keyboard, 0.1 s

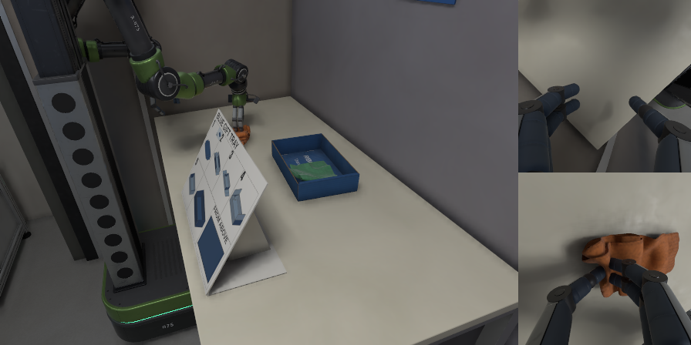R -102 582 1284, -5 97 -25, -15 -25 -96, 1, tips 0 -7 147, 12 12 147, -12 11 147. L -403 512 1370, 34 93 15, -59 34 -74, 66, tips 0 42 146, 12 -41 146, -12 -41 147. Base. Camera 625, -2 53 85, 100 4 0

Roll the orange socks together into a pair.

R> r1 s3 i3 x1
